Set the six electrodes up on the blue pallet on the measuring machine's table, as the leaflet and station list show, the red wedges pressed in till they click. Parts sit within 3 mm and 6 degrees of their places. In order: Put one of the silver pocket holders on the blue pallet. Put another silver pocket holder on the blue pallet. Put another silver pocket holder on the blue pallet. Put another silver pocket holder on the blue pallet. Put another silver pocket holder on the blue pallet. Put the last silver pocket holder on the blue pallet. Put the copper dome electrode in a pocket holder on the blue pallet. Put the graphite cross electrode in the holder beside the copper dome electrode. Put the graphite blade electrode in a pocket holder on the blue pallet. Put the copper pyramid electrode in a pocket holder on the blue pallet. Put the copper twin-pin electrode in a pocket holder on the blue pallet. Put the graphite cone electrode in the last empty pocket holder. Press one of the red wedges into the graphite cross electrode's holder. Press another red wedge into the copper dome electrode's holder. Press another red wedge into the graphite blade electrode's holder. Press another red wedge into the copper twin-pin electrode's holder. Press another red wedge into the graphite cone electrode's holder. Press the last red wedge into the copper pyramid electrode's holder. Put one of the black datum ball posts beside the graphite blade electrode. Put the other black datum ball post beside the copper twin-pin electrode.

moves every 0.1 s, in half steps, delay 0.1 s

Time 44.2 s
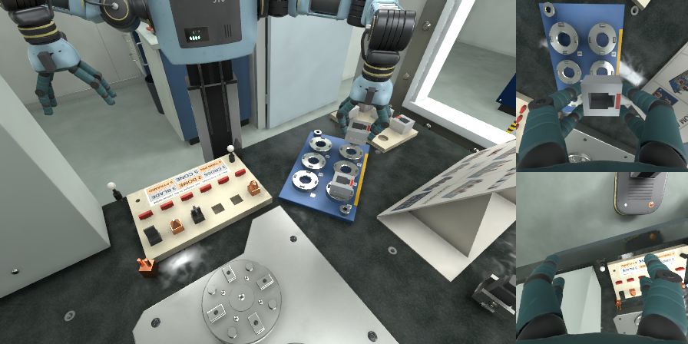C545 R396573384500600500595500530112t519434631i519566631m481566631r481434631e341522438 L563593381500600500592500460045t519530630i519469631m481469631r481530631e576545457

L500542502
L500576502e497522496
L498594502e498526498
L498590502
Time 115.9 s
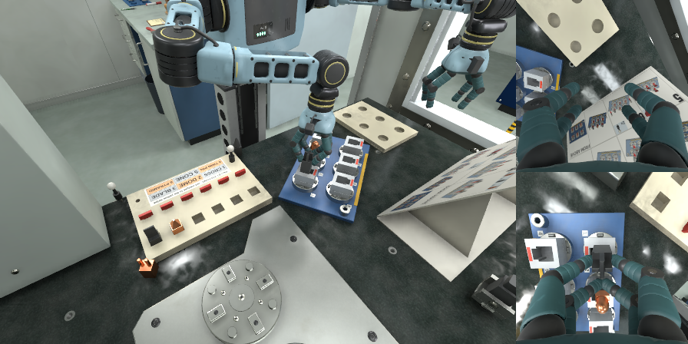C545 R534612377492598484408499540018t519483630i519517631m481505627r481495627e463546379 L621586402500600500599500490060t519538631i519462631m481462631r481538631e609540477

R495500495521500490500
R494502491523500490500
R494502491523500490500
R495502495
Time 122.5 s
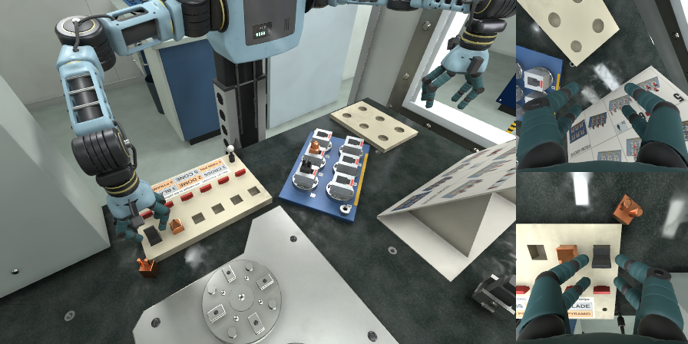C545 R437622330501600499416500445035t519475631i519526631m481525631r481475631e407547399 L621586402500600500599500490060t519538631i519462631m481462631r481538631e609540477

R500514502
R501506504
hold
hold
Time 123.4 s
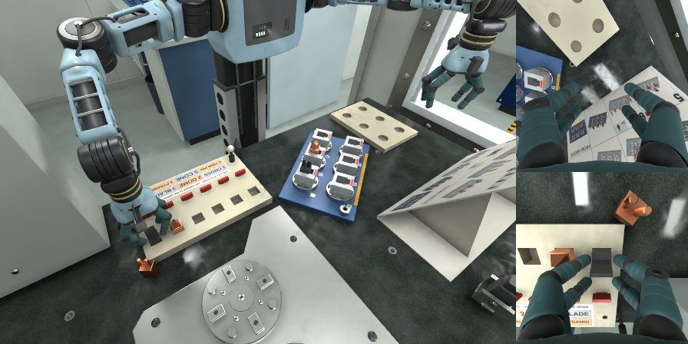C545 R437626330501600499416500445025t519480631i519521631m481521631r481479631e407548398 L621586402500600500599500490060t519538631i519462631m481462631r481538631e609540477

Rt500500499i500501499m500495500r500504500
Rt500507498i500491497m500494498r500504499
Rt500515494i500478491m500483492r500514493
Rt500522490i500468485m500474485r500525486
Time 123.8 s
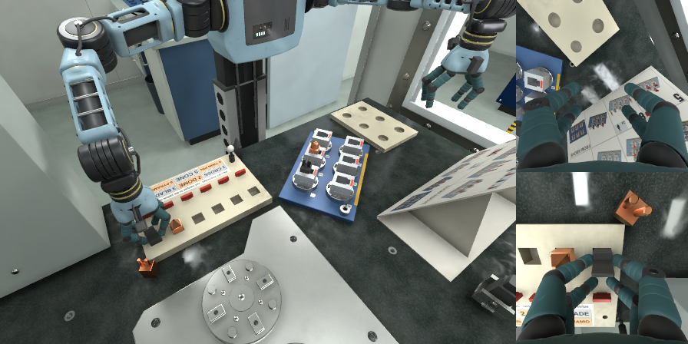C545 R437626330501600499416500445022t519482632i519520631m481513631r481487631e407548398 L621586402500600500599500490060t519538631i519462631m481462631r481538631e609540477

Rt500524488i500466482m500475484r500524485
Rt500523489m500480488r500520488
R500496502i500466482
R500486502
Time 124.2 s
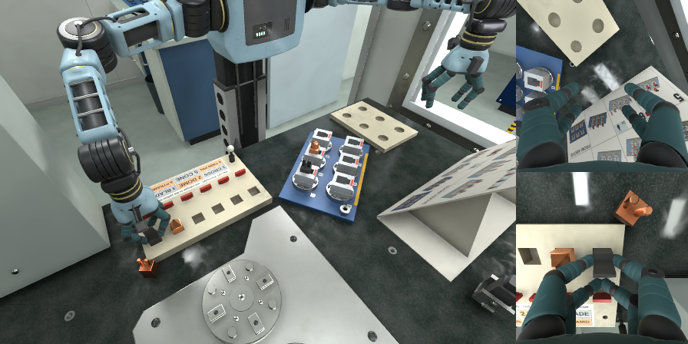C545 R437626330501600499416500445018t519484631i519519631m481504627r481494627e407548398 L621586402500600500599500490060t519538631i519462631m481462631r481538631e609540477

R500472502
R501446504
R505424507
R528406523500496500500
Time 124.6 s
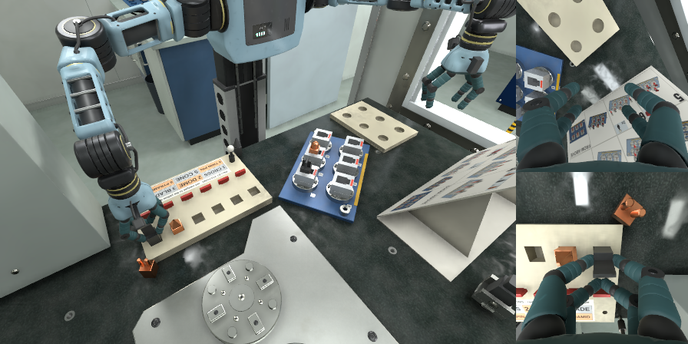C545 R437622330501600499416500445018t519484631i519519631m481504627r481494627e406547399 L621586402500600500599500490060t519538631i519462631m481462631r481538631e609540477

R557400545500492500500
R592406571500486502500
R615420591502482502500
R632446603502478502500
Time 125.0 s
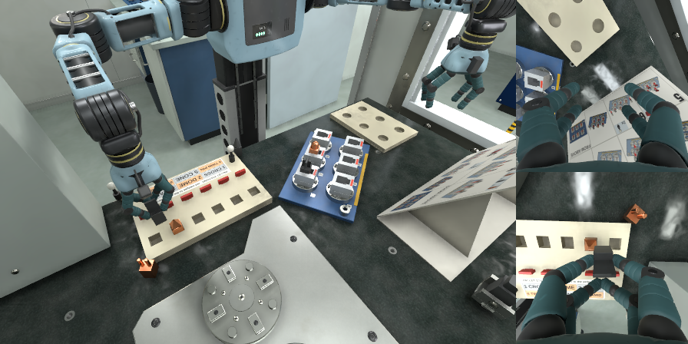C545 R445605336501600498418500442018t519484631i519519631m481504627r481494627e404544402 L621586402500600500599500490060t519538631i519462631m481462631r481538631e609540477

R636470606502478500500
R639488608502478500500
R637496608504478499500
R637498608504478499500e559506445
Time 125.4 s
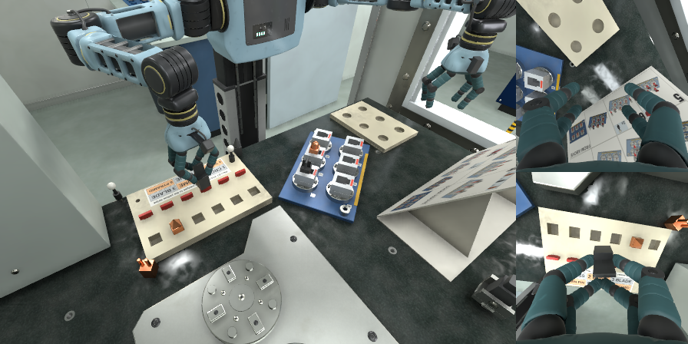C545 R471598356500600498428499431018t519484631i519519631m481504627r481494627e408545398 L621586402500600500599500490060t519538631i519462631m481462631r481538631e609540477

R637498610502478500500e576504438
R639498610502478498500
R639498610502478498500
R637498610502478498500
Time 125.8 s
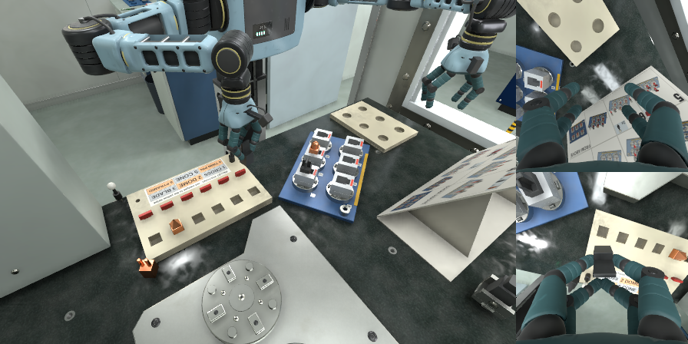C545 R492598372500600499436499423018t519484631i519519631m481504627r481494627e418545390 L621586402501600500599499490060t519538631i519462631m481462631r481538631e609540477

R637500610502478500500
R637500610502478500500e653506459
R637502610502480500500e662504474
R637516608502480498500e663510492
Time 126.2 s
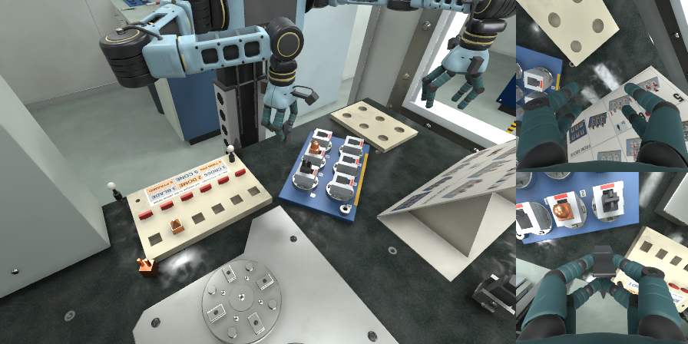C545 R517598390499600499447499415018t519484631i519519631m481504627r481494627e441547380 L621586402500600500599500490060t519538631i519462631m481462631r481538631e609540477

R630532605502480498500e656516507
R607550587502482498500e625526517
R574556564502486498500
R541544537
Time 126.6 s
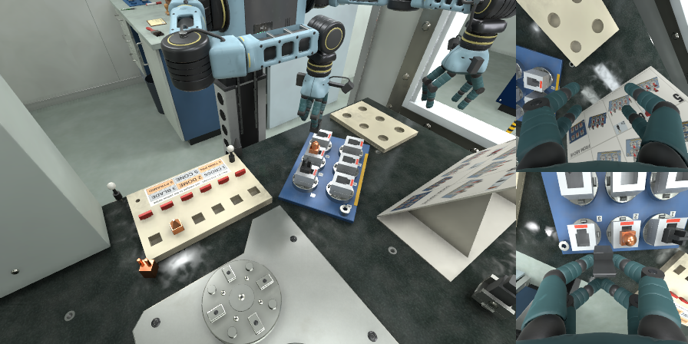C545 R539603408499600500457499410018t519484631i519519631m481504627r481494627e469549380 L621586402500600500599500490060t519538631i519462631m481462631r481538631e609540477

R518524519
hold
hold
R498500502500500498500
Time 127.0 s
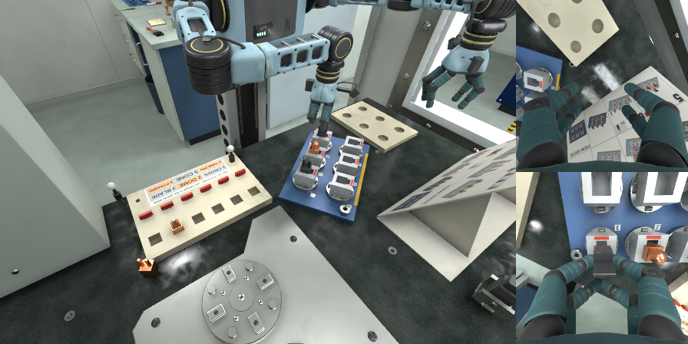C545 R545609412499600500460500408018t519484631i519519631m481504627r481494627e475552382 L621586402500600500599500490060t519538631i519462631m481462631r481538631e609540477

hold
R498498500
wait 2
R496498501
R496500499
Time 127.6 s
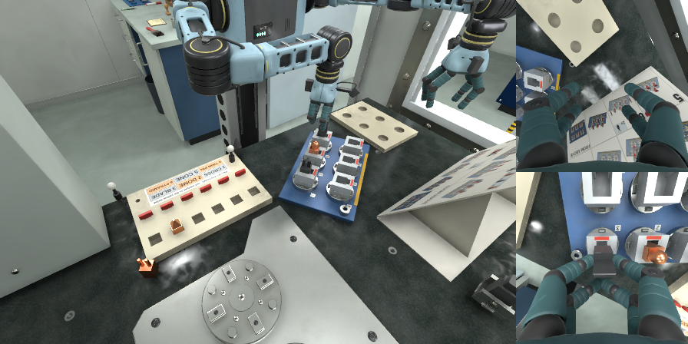C545 R545609412500600500460500408018t519484631i519519631m481504627r481494627e475552382 L621586402500600500599500490060t519538631i519462631m481462631r481538631e609540477

hold
hold
hold
Rt500521490i500465481
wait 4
R499498504498502500500
R497500509498502498500
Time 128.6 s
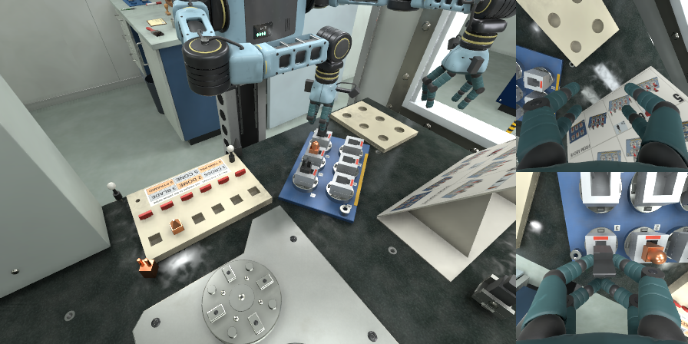C545 R545609412500600500460500408018t519484631i519519631m481504627r481494627e474552382 L621586402500600500599500490060t519538631i519462631m481462631r481538631e609540477

R495506509492502487500
R491510508490502477500
R487512506487500472500
R485512507490500475500
